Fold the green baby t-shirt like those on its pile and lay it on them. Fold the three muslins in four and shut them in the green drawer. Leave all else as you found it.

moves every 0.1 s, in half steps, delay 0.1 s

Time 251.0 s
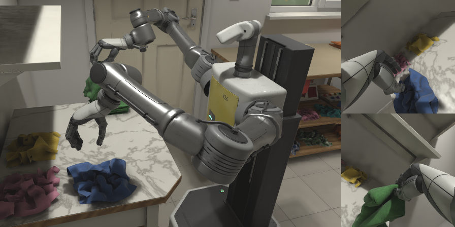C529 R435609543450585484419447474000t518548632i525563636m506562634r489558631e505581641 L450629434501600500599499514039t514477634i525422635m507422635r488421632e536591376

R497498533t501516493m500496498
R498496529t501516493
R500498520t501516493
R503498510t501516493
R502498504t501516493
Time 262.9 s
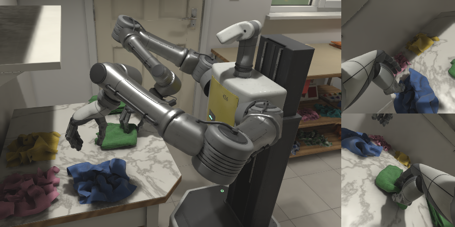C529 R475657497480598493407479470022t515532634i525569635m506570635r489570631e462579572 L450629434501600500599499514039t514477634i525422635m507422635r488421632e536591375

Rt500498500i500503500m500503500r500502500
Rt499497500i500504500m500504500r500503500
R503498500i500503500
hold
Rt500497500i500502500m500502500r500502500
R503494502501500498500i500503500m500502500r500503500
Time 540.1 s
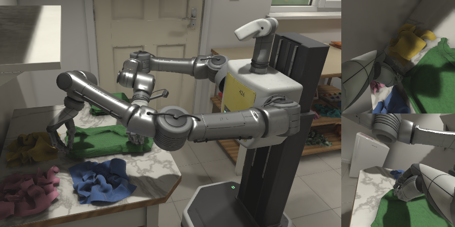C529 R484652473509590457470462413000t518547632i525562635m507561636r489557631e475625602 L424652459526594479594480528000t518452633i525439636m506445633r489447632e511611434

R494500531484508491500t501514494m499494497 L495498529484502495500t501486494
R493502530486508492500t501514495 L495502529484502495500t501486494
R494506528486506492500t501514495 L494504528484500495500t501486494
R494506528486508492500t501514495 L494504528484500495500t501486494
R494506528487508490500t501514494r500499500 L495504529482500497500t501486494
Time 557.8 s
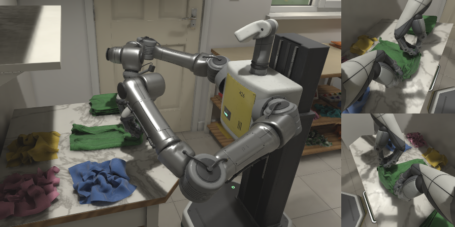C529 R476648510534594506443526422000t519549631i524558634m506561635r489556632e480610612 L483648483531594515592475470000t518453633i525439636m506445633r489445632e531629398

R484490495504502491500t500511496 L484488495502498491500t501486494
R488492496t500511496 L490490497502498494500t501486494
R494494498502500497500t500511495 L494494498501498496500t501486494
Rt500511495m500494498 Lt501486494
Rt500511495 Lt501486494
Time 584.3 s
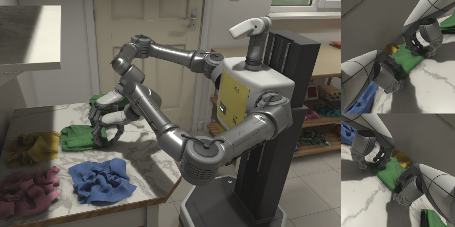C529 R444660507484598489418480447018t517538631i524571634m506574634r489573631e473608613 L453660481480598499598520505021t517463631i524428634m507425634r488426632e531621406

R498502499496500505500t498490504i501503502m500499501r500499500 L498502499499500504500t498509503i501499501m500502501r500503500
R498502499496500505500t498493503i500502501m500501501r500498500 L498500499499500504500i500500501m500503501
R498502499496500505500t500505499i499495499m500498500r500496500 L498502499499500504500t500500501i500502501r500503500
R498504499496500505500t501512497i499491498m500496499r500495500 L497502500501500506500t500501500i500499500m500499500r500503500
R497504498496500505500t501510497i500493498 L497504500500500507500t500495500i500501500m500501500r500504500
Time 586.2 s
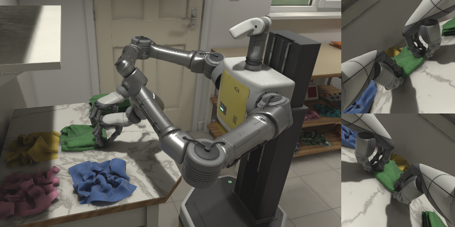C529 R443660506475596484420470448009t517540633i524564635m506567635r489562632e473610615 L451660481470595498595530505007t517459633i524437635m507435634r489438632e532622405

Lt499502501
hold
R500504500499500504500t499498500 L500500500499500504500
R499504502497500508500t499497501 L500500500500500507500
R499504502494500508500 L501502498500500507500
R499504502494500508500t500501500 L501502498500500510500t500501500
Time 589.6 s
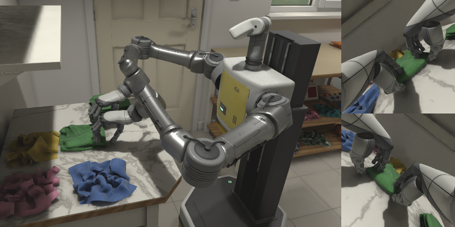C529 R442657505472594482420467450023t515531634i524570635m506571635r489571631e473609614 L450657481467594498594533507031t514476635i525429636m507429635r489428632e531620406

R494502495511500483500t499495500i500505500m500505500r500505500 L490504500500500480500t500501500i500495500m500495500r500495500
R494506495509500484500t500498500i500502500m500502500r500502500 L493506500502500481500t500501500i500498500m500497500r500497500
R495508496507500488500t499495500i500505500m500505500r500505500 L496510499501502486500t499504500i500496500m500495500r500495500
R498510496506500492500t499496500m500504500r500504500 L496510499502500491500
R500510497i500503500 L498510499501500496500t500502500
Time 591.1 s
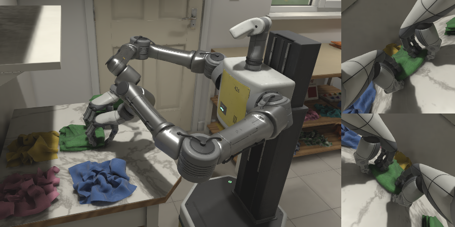C529 R440660504484598489417481448023t516535632i524573635m506575634r489574631e472609610 L447660481480598499598520507024t516465632i525426635m506425634r488427632e529620408

R501502498498500506500t500509498i499493499m500496500 L500502500499498504500t500490497i499509498m500505500r500503500
R501502498498500506500t500509498i499493499m500496500r500497500 L498504499499498504500t500492498i499509498m500505500r500504500
R498502499496500505500t499507498i499494498m500495499r500497500 L498504499499500504500t499494498i499508498m500505499r500504500
R498502499496500505500t499505499i500495499r500496500 L500504500499500504500t499495499i500507499m500504499r500504500
Rt499501500i500497499m500496500r500496500 L500504500499500504500t499497499i500505499
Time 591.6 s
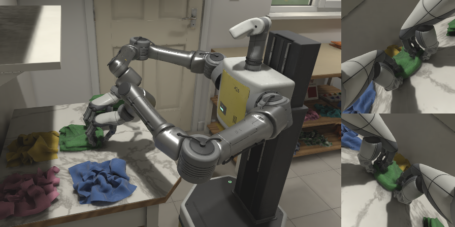C529 R439660503479597487418475449006t518545630i524566634m506570634r489570631e472610611 L446660481476597498597524507008t518455630i524433634m506430634r489431632e529621408

Rt498499501i500498500m500498500 Lt499499500m500502500
R500502500499500502500t498497501i500499500r500498500 L501504498t498501501i500503500r500502500
Rt498495502i500500501m500499500r500498500 L501504498500500500500t498503502i500501501m500501501
Rt498495502i500502501 Lt498505502
Rt499495502m500500501 Lr500502500
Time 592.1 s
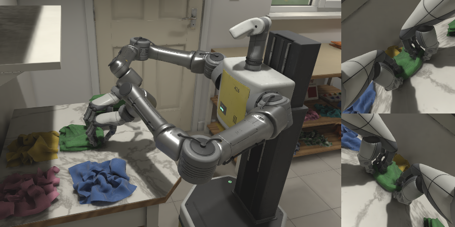C529 R439660503478596486418473449010t517541632i524566634m506569634r489566631e472610611 L446660481474597498596526507010t517459632i524434635m506431634r489435632e529621408

Rr500499500 Lt499503501m500501500
Rt499496501 Lt499503501i500499500
Rt499498501m500499500 Lt499501500i501500500
R501504498499500502500t500503499i500498499m500498499 L501504498500500503500t500495499i500503500m500502500
R503504500498500506500t500510497i500494498m500496499 L501504498500500507500t501489497i499506498m500504499
R502504501497500508500t501514495i500492498m500495499r500499500 L503504500498500509500t501485495i499508497m500505498
R502502501495500506500t500512496 L503504500498500509500t501486495i499508497m500505498r500502500
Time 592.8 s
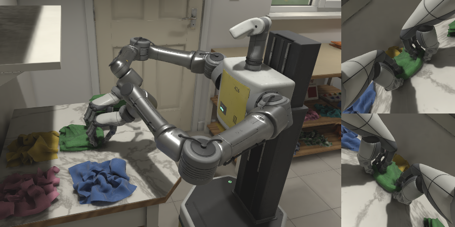C529 R438660503476596485419472449009t517541632i524565634m506568634r489565631e472611611 L446660480471596498596529507009t517459633i524435635m506433635r489436632e529622407

R503502502494500508500t500510496i499493498 L503504500498500509500t500489496
R504502501496500509500t500510497m500495499r500499500 L503504500498500509500t500489496i499508498m500504499
Rt500510496i499493498r500498500 L503502500501500506500t500490496
R503500500499500502500t500511496 Lt500489496m500504499
Rt500511496i499492498m500495498 Lt500489496i499509497m500505499
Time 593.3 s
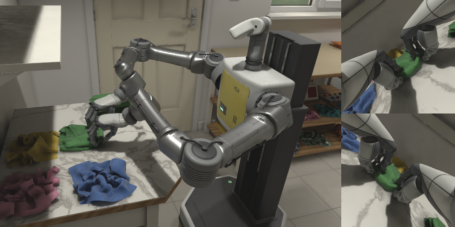C529 R439660503470593481421465450005t518544632i524564634m507566635r489563632e472612613 L446660480464593498593536507005t518456632i524436635m506435634r489438632e531623406

Rt500511496m500494498r500498500 Lt500489496r500501500
Rt500512496 Lt500488496
Rt500512495i499492497 Lt501488495i499509497
Rt501512495 Lt501488495
R500502500t501512495i499491497 Lt501488495m500505498
Rt501512495 Lt501488495r500501500
Rt501512495 Lt501488495
Rt501512495 Lt501488495
Rt501513495 Lt501488495
R502500501t501513495 Lt501488495
R502498501t501513495 L502500501499500502500t501488495
R502494501499500502500t501513495 L503496500t501488495
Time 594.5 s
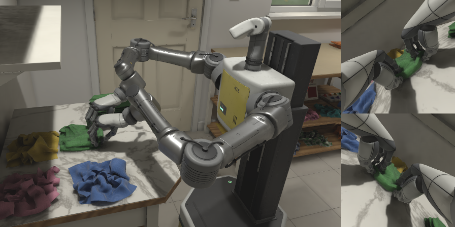C529 R438660503470593481421464450004t518544632i524564635m507566635r489562632e473612613 L446660480464593498593536507004t518456632i525436634m507435635r489440632e531623406

R502490501496500505500t501513495 L503492500499500504500t501488495
R502486501496500505500t501513495 L503488500500500507500t500488495
R502484501498500506500t501513495r500499499 L503484500500500507500t500488495
R502482501497500508500t501513495 L503482500500500507500t500488495
R504482501495500506500t501513495 L503482500500500507500t500488496
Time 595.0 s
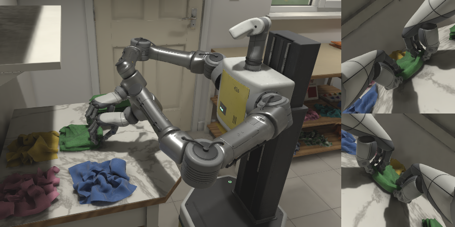C529 R438657504466592479422460451004t518544632i524563635m507565635r489561631e473612614 L446658480460592497591540507004t518456632i525437634m507436635r489440632e531623406

R504484501496500505500t501513495 L503484500500500507500t500488496
R502484501498500506500t501513495 L503484500500500507500t500488496
R502488501t501513495r500499500 L503488500t501488495i499510497m499505498
R503492502498500503500t501513495 L503492500t501488495
Rt501512495 L503496500499500502500t501488495
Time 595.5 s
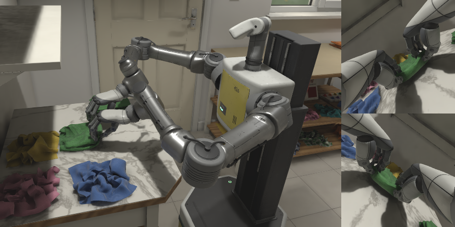C529 R438654504462589476424455452004t518544632i524564635m507565635r489561631e474611615 L446654480455589497589545506004t518456632i525437635m506435635r489440632e532622405

Rt501512495m499494498 Lt501487495m500506498
Rt501513495 Lt501487495
Rt501513495 Lt501487495r500501500
Rt501513495 Lt501487495
Rt501513495 L502498501t501487495
R501496498t501513495 L502496501t501487495
R501492498t501513495 L502494501t501487495
R502488501499500502500t501513495 L503488500500500503500t501487495
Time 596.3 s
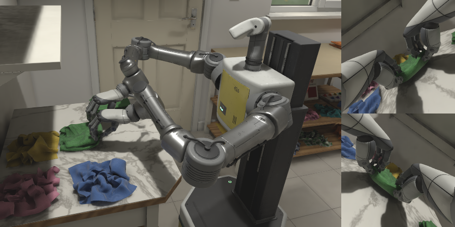C529 R438654504462589476424455453004t518544632i524564635m506565635r489561631e474611616 L446654480455589496589545506003t518456632i525437635m506436635r489441632e532621405

R503486502498500503500t501513495 L503484500501500506500t501487495
R502482501496500505500t501513495 L502482501501500506500t501487495
R502482501498500506500t501513495 L502482501499500504500t501487495
R500482503498500506500t501513495 L502482501499500504500t501487495
R502482504t501513495 L500482503501500506500t501487495
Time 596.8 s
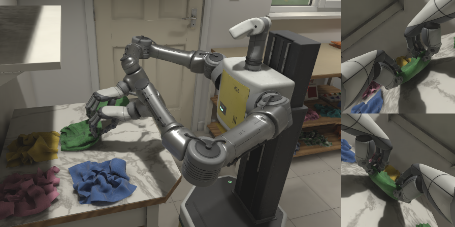C529 R438650504459587474426451453004t518544632i524564635m506565635r489561631e474610616 L446650480452587496587548506003t518456632i525437635m506436635r489441632e532620405

R500484503498500503500t501513495 L500484503501500506500t501487495
R499486504496500505500t501513495 L500484503499500504500t501487495
R499488504496500505500t501513495 L500486503499500504500t501487495
R500488507496500505500t501513495 L501488506501500506500t501487495
R500490507t501513495 L500490507501500506500t501487495
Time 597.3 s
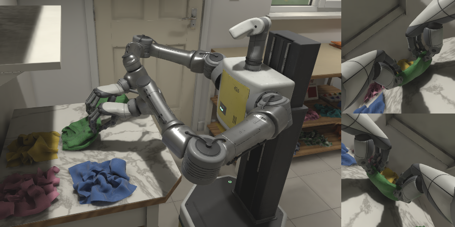C529 R437646505456585472428448455004t518544632i524564635m506565635r489561631e475609618 L445646481448585496585552506003t518456632i525437635m506436635r489441632e532619405

R498490509t501513495 L498490509499500504500t501487495
R497490510499502502500t501513495 L497490510t501487495
R497490513t501513495 L496490512t501487495e488506509
R496492515499500504500t501513495 L496492515500500503500t501487495
R494492518t501513495 L497492518t501487495
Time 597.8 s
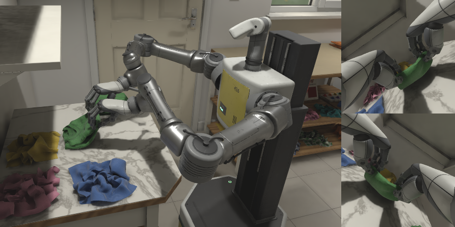C529 R436644508454584471429445456004t518544632i524564635m506565635r489561631e476608622 L444644484446584496584554506003t518456632i525437635m506436635r489441632e529619407

R493492520t501513495 L494492521499500504500t501487495
R494492521499500502500t501513495 L491492521t501487495
R493494522498500503500t501513495 L493494522500500503500t501487495
R493494522t501513495 L493494522500500503500t501487495
R493496522t501513495 L493496522t501487495
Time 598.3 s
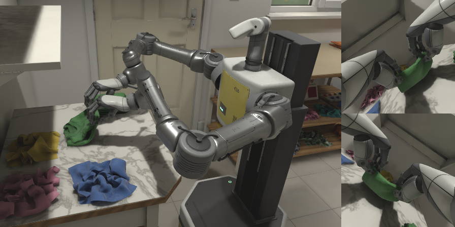C529 R434643513452583470430444456004t518544632i524564635m506565635r489561631e478608626 L442643489444583496582556506003t518456632i525437635m506436635r489441632e526619411

R494496518499500502500t501513495 L495496519500502503500t501487495
R497498513t501513495 L497498513t501487495
R500498507t501513495 L500498507499500502500t501487495
Rt501513495 Lt501487495
Rt501513495 Lt501487495
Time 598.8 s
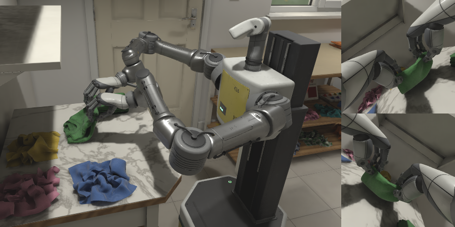C529 R432643517452582470430443457004t518545632i524564635m506565635r489561631e481608631 L440642493443582496582557506003t518456632i525437635m506436635r489441632e523619415

Rt501513495 Lt501487495
Rt501513495 Lt501487495
Rt501513495 Lt501487495
Rt501513495 Lt501487495
Rt501513495 Lt501487495
Rt501513495 Lt501487495
Rt501513495 Lt501487495
Rt501513495 Lt501487495
Rt501513495 Lt501487495
Rt501513495 Lt501487495
Rt501513495 Lt501487495
Rt501513495 Lt501487495
Rt501513495 Lt501487495
Rt501513495 Lt501487495
Rt501513495 Lt501487495
Rt501513495r500499500 Lt501487495
Rt501513495 Lt501487495
Rt501513495 Lt501487495
Rt501513495 Lt501487495
Rt501513495 Lt501487495
Rt501513495 Lt501487495
Rt501513495 Lt501487495
Rt501513495 Lt501487495
Rt501513495 Lt501487495
Rt501513495 Lt501487495
Rt501513495 Lt501487495
Rt501513495 Lt501487495
Rt501513495 Lt501487495
Rt501513495 Lt501487495
Rt501513495 Lt501487495
Rt501513495 Lt501487495
Rt501513495 Lt501487495
Rt501513495 Lt501487495
Rt501513495 Lt501487495
Rt501513495 Lt501487495
Rt501513495 Lt501487495
Rt501513495 Lt501487495
Rt501513495 Lt501487495
Rt501513495 Lt501487495
Rt501513495 Lt501487495
Rt501513495 Lt501487495
Rt501513495 Lt501487495
Rt501513495 Lt501487495
Rt501513495 Lt501487495
Rt501513495 Lt501487495
Rt501513495 Lt501487495
Rt501513495 Lt501487495
Rt501513495 Lt501487495
Rt501513495 Lt501487495
Rt501513495 Lt501487495
Rt501513495 Lt501487495
Rt501513495 Lt501487495
Rt501513495 Lt501487495
Rt501513495 Lt501487495
Rt501513495 Lt501487495
Rt501513495 Lt501487495
Rt501513495 Lt501487495
Rt501513495 Lt501487495
Rt501513495 Lt501487495
Rt501513495 Lt501487495
Rt501513495 Lt501487495
Rt501513495 Lt501487495
R502496501t501513495 Lt501487495
R500496503t501513495 L500498500t501487495
R496496505t501513495 L496498505t501487495
R494496508t501513495 L496498509t501487495
R492496514t501513495e507490510 L493496512t501487495
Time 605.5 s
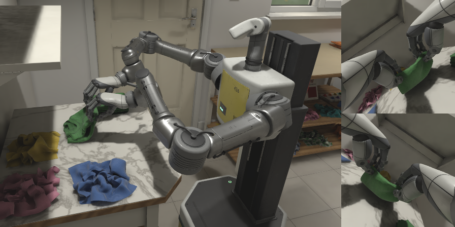C529 R432642518452582470430443457004t518545632i524564635m506565635r489561632e481607632 L439643494443582496582557506003t518455632i525437635m506436635r489441632e523619416

R492496517t501513495 L491496516t501487495
R491494518t501513495 L489496517t501487495
R490496520t501513495 L489496517t501487495
R490496520t501513495 L489494517t501487495
R490496520t501513495 L491494521t501487495
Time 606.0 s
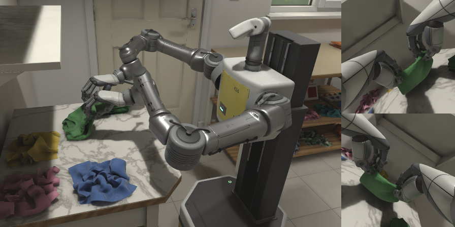C529 R429642522452582470430443457004t518545632i524564635m506565635r489561632e484605635 L437642497443582496582557506003t518455632i525437635m506436635r489441632e520619419

R491494521t501513495 L493496522t501487495
R492494524t501513495 L493496522t501487495
R495496524t501513495 L493496525t501487495
R493496525t501513495 L493496525t501487495
R493496525t501513495 L493496525t501487495
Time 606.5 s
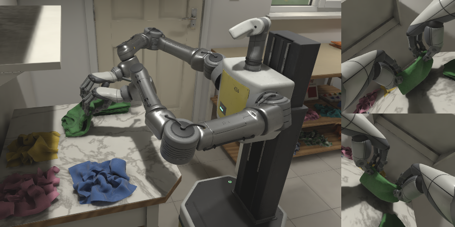C529 R426641528452582470430443457004t518545632i524564635m506565635r489561632e487604639 L434642503443582496582557506003t518455632i525437635m506436635r489441632e517618425

R493496525t501513495 L493496525t501487495
R492496527t501513495 L493496525t501487495e486508525
R492496527t501513495 L492496527t501487495
R491496528t501513495 L492496527t501487495
R491496528t501513495 L493496530502500501500t501487495
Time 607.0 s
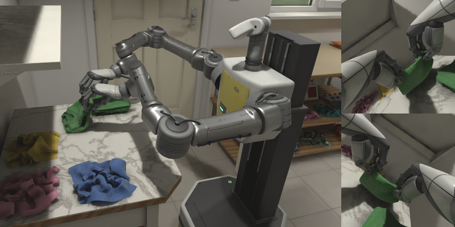C529 R424641535452582470430443457004t518545632i524564635m506565635r489561632e491603644 L431641510443582496582557506003t518455632i525437635m506436635r489441632e513619431

R493494530t501513495 L493496530t501487495
R493494530t501513495 L493496530t501487495
R491496531t501513495 L493496530t501487495e490478530
R491498531t501513495 L491496531t501487495e486472535
R492496534t501513495 L490494533t501487495e489472534
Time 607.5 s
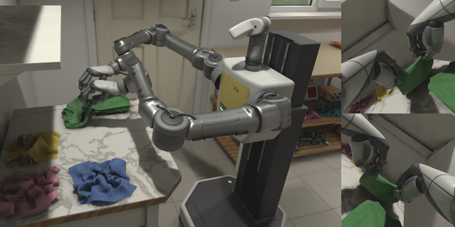C529 R420641544452582470430443457004t518545632i524564635m506565635r489561632e497601650 L428641519443582496582558506003t518455632i525437635m506436635r489441632e509615440

R492494534t501513495 L492496534t501487495e489468537
R493498532t501513495 L492498534t501487495e490472540
R490496533t501513495 L492494534t501487495e491478538
R490496533t501513495 L493496532t501487495e491476541
R493496530t501513495 L493496530t501487495e494480534
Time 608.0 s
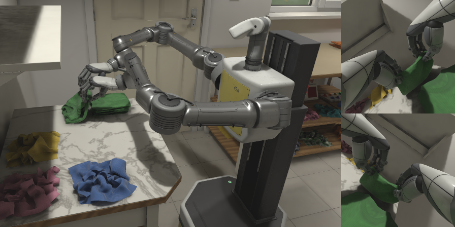C529 R417640553452582470430443457004t518545632i524564635m506565635r489561632e502599655 L425640528443582496582558506003t518455632i525437635m506436635r489441632e507607450

R495498524t501513495 L495496524t501487495e494486531
R498496516t501513495 L496496515t501487495
R500498507t501513495 L500498507t501487495
R502498501t501513495 Lt501487495
Rt501513495 L503496500500500500500t501487495
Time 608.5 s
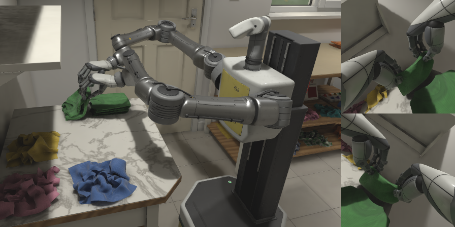C529 R416640557452582470430443457004t518545632i524564635m506565635r489561632e504598656 L424640533443582496582558506003t518455632i525437635m506436635r489441632e506605454

Rt501513495 Lt501487495
Rt501513495 Lt501487495
Rt501513495 Lt501487495
Rt501513495 Lt501487495
R504496498t501513495 L504498498t501487495
R507496500t501513495 L507496498t501487495
R512494501t501513495 L512494501t501487495
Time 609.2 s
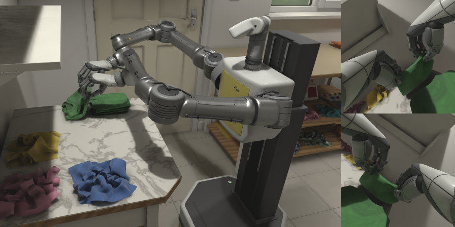C529 R416640557452582470430443457004t518545632i524564635m506565635r489561632e504598656 L424640533443582496582557506003t518455632i525437635m506436635r489441632e506605454

R516492502t501513495 L515490504t501487495
R519490505500500503500t501513495 L519490505t501487495
R521488506t501513495 L520488503t501487495
R522488504t501513495 L522488504t501487495
R520488503t501513495 L521488506t501487495
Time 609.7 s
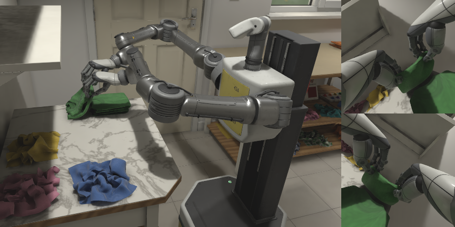C529 R420638559451582470431442457004t518545632i524564635m506565635r489561632e507597658 L428638534443582496582558506003t518455632i525437635m506436635r489441632e507604454

R520488503t501513495 L521488506t501487495
R521488506t501513495 L521488506t501487495
R521488506t501513495 L522488504t501487495
R522488504t501513495 L521488506t501487495
R522488504t501513495 L521488506t501487495
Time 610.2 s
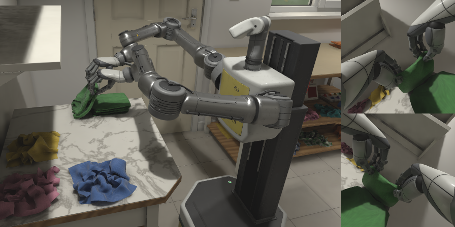C529 R425635560451582470431442457004t518545632i524564635m506565635r489561632e511596660 L433636536443582496582558506003t518455632i525437635m506436635r489441632e507601454

R522490504t501513495 L521488506498500499500t501487495
R521490506t501513495 L522490504t501487495
R521490506t501513495 L522490504t501487495
R522492504t501513495 L522492504t501487495
R522492504t501513495 L521492506t501487495
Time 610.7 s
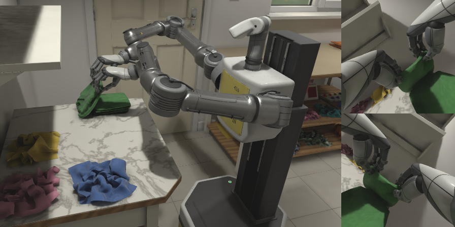C529 R430633562451582470431442456004t518545632i524564635m506565635r489561632e515594662 L438633537443582496582557506003t518455632i525437635m506436635r489441632e507599455

R524494505t501513495 L522494507t501487495
R524494505t501513495 L524494505t501487495e499502504
R521494506t501513495 L522494504t501487495e499506502
R518494503t501513495 L518496503t501487495
R514496501t501513495 L513496503t501487495
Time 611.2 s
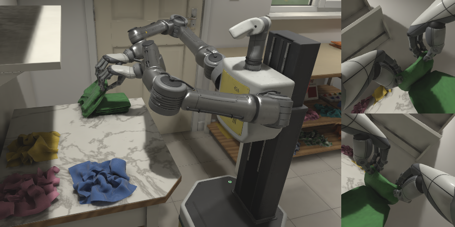C529 R435632564451582470431442457004t518545632i524564635m506565635r489561632e519593664 L443632539443582496582557506003t518455632i525437635m506436635r489441632e507598456

Rt501513495 L509496502t501487495
R506498499t501513495 Lt501487495
Rt501513495 L504498498t501487495
R503498500t501513495 Lt501487495
Rt501513495 Lt501487495
Rt501513495 L503498500t501487495
Rt501513495 Lt501487495
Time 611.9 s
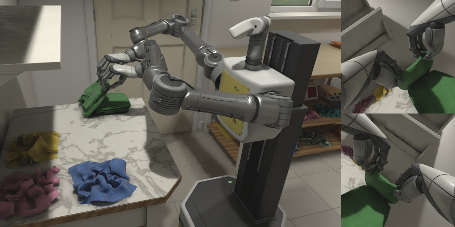C529 R436632564451582470431442456004t518545632i524564635m506565635r489561632e520592665 L444632539443582496582557506003t518456632i525437635m506436635r489441632e507598456

Rt501513495 Lt501487495
Rt501513495 Lt501487495
R504498498t501513495 Lt501487495
R506498499t501513495 L506498499t501487495
R509500502t501513495 L510500503502500501500t501487495
R515502504t501513495 L515502504t501487495
R518502503t501513495 L516504505t501487495
R518504503498500499500t501513495 L519504505t501487495e501488508
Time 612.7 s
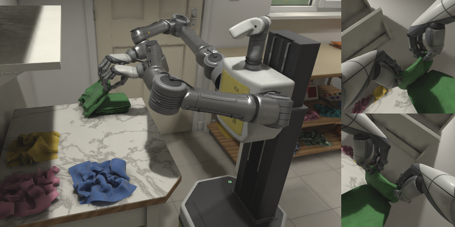C529 R438633565451582470431442456004t518545632i524564635m506565635r489561632e521592666 L446633540443582496582557506003t518456632i525437635m506436635r489441632e507598456

R518504503t501513495 L519506505t501487495e503480510
R519506505t501513495 L518504503t501487495e503480510
R519506505t501513495 L518506503t501487495e501490508
R518506503501498498500t501513495 L518508503t501487495
R515508504t501513495 L516508505t501487495
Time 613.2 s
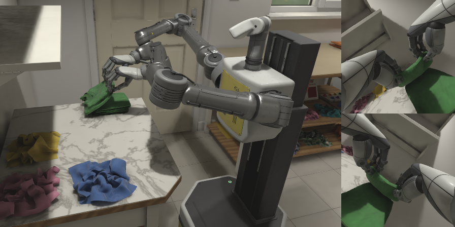C529 R442635566451582469431442457004t518545632i524564635m506565635r489561632e525591667 L450635542443582496582557506003t518456632i525437635m506436635r489441632e508594458

R515508504t501513495 L515508504t501487495
R515510504t501513495 L515510504t501487495
R514510501t501513495 L515510504t501487495e500494510
R514512501t501513495 L515512504t501487495e501486511
R513512503t501513495 L513512503t501487495e503482510
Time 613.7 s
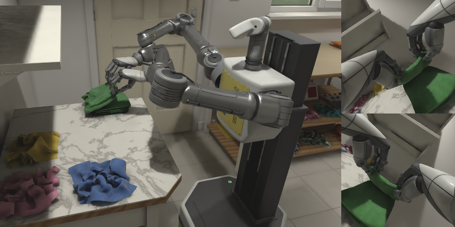C529 R445638567452582469431443456004t518545632i524564635m506565635r489561632e527591668 L453638543443582496582557506003t518456632i525437635m506436635r489441632e507594460

R513512503t501513495 L513514503t501487495
R513514503t501513495 L513512503t501487495
R513514503t501513495 L513514503t501487495
R513514503t501513495 L513514503t501487495e500496510
R513514503t501513495 L513514503t501487495e502486514
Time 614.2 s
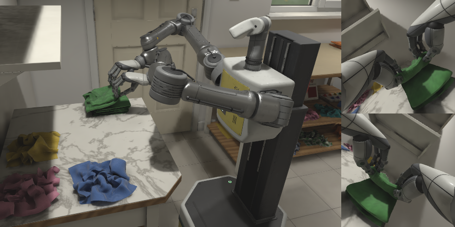C529 R448642568452582469431443456004t518545632i524564635m506565635r489561632e529591668 L456642544443582496582557506003t518456632i525437635m506436635r489441632e507593462

R513514503t501513495 L513512503t501487495e502486514
R512514501t501513495 L512514501t501487495e500496510
R512512501501500498500t501513495 L512514501500500497500t501487495
R512512501t501513495 L512514501t501487495
R512512501501500498500t501513495 L512512501501500498500t501487495
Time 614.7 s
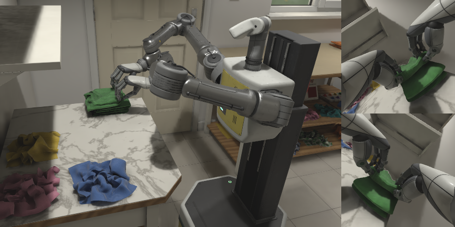C529 R450646569453582469430443456004t518545632i524564635m506565635r489561632e529591669 L458646545444582496582557506003t518456632i525437635m506436635r489441632e508590465

R512514501501500498500t501513495 L510514503501500498500t501487495
R510514500t501513495 L509514502500500497500t501487495
R510514500501500498500t501513495 L509514502500500497500t501487495
R509512502t501513495 L509510502t501487495
R507508500501500498500t501513495 L507508500t501487495
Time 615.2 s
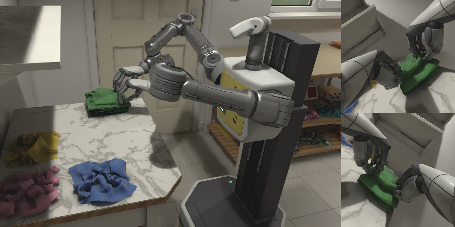C529 R452650569454583470430445456004t518544632i524564635m506565635r489561632e530591669 L460650545445583496583555506004t518456632i525437635m506436635r489441632e507592466

R506504499t501513495 L506506499501500498500t501487495
Rt501513495 Lt501487495
Rt501513495 L503502500t501487495
R501502498t501513495 Lt501487495
Rt501513495 Lt501487495
Rt501513495 Lt501487495
Rt501513495 Lt501487495
Rt501513495 Lt501487495
Rt501513495 Lt501487495
Rt501513495 Lt501486495
Rt501513495 Lt501486495
Rt501513495 Lt501486495
Rt501513495 Lt501486495i498511497
Rt501513495 Lt501486495m500507498r500501500
Rt501513495 Lt501486494i498511496
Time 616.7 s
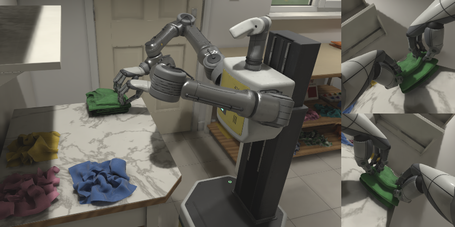C529 R453651569454584470429445455004t518544632i524564635m506565635r489561632e530591669 L461651545445584497583555507004t518456633i525437635m507435635r489441632e507593466

Rt501513495 Lt501485494i498511496
Rt501513495 Lt501485494m499508497r500501500
R503500500501500498500t501513495 Lt501485494
R503500500504502495500t501513495 L504500501498500496500t501485494
R506498499506502495500t501513495 L507498500499500492500t501485494
R508498499506502492500t500509497i499492498m500495498r500501500 L507496500500500490500t501489496i499509497m500506498r500499500
R508496499506500492500t499499500i500498499m500498499r500503500 L507496500501500488500t500499499i500504499m500503499r500496500
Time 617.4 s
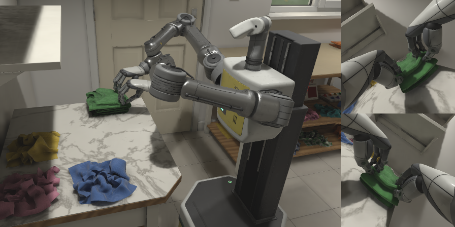C529 R454651570456586473427448455004t518544632i524564635m506565635r489561632e529591669 L462651546448585496585552506004t518456633i524437635m506436636r489443632e507593466

R507498500507500490500t498491502i500502500m500502500r500506500 L507498500501500488500t498509501i501497500m501497500r500492499
R509498502507500488500m500501500r500504500 L509498502501500486500t499506502i500499500m501500500r500494500
R509498502508500486500t498487502i500505501m500503500r500506500 L510498500501502486500t498509501i500496500m500497500r500493500
R506498502508500486500i501502501m500501500r500502500 L508498499501502486500m500499500r500497500
R507500500508500486500t497485501i501505500m500504500r500505500 L507498498501500486500t498510500i500494499m500496499r500495500
